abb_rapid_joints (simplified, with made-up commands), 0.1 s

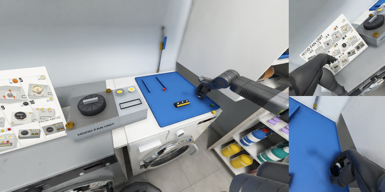R joints 122 89 -117 95 66 -58 42, 472 -582 21, 0 0 -100, 87 -50 0, 44, tips 15 17 124, 24 75 126, 6 76 125, -10 40 64, -21 39 58. L joints 125 100 -75 124 97 -92 20, 330 420 205, 0 0 -100, -100 9 0, 96, tips 15 12 123, 21 -106 124, 4 -106 125, -13 -107 122, -28 -104 102. Torso joints 204. Base. Head -20 35. Camera 140 -31 445, 69 -28 -67, -34 -94 5
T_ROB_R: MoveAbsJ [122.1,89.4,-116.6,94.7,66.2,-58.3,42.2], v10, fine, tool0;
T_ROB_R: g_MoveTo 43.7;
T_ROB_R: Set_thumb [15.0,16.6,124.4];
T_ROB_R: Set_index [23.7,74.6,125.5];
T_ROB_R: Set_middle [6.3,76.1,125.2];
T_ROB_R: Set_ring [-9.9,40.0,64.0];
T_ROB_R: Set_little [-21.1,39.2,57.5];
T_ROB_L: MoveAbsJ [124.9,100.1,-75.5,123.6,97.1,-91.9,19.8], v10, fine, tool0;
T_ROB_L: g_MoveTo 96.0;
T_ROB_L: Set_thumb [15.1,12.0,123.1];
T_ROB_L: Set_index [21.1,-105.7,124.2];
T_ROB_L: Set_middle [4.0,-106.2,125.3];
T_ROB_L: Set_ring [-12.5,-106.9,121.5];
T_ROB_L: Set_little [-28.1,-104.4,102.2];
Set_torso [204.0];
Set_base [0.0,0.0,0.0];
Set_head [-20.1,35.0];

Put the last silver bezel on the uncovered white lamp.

T_ROB_R: MoveAbsJ [122.2,89.5,-116.5,94.7,66.3,-58.6,42.1], v10, fine, tool0;
T_ROB_R: g_MoveTo 28.7;
T_ROB_R: Set_thumb [15.9,25.6,123.6];
T_ROB_R: Set_index [23.6,70.3,124.8];
T_ROB_R: Set_middle [6.3,71.5,124.3];
T_ROB_R: Set_ring [-9.9,39.9,61.1];
T_ROB_R: Set_little [-20.4,40.2,55.2];
Set_base [0.0,-0.1,0.0];
